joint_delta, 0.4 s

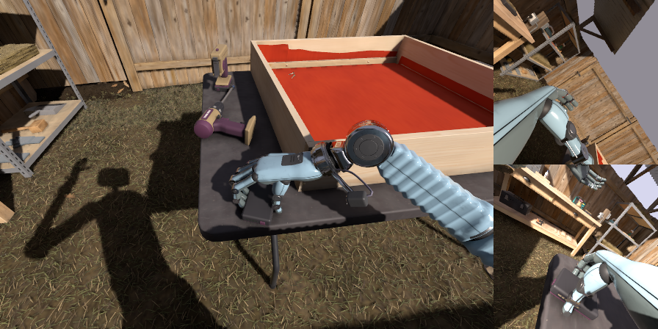R joints 42 57 -15 118 88 -66 -22, 515 -80 20, -5 6 -100, 35 93 3, 63, tips 16 48 129, 25 127 127, 7 128 127, -11 127 122, -27 126 106. L joints -7 57 60 143 63 -42 119, 492 320 340, 54 -84 11, -84 -54 3, 108, tips 16 -23 126, 25 -155 127, 7 -155 127, -11 -156 122, -28 -156 103. Torso joints 160. Camera 226 -11 415, 72 -10 -68, -13 -99 0

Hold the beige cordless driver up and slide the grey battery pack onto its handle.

R604521508480572424488485t500518499i499483499m500491499r500496500l500497500 L527522445499452508495487t500488501i500509500m500508500r500513500l500510503
